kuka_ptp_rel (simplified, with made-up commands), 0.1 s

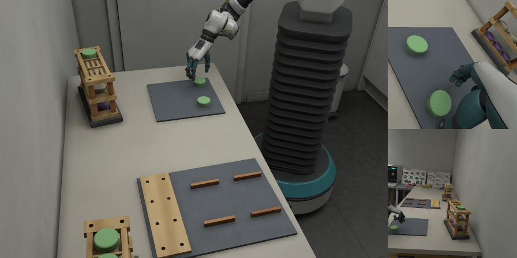R joints -2 42 117 18 -80 44, 427 -423 64, 0 0 -100, 89 -46 0, 71, tips 15 4 125, 24 90 126, 6 90 126, -10 41 65, -22 39 60. Torso joints 401. Base. Camera 1848 -2 912, -76 -24 -61, -30 95 1

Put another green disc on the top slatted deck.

PTP_REL {A1 -0.11, A2 -0.85, A3 -0.71, A4 -0.69, A5 0.67, A6 -0.53}
GRIP(62.5)
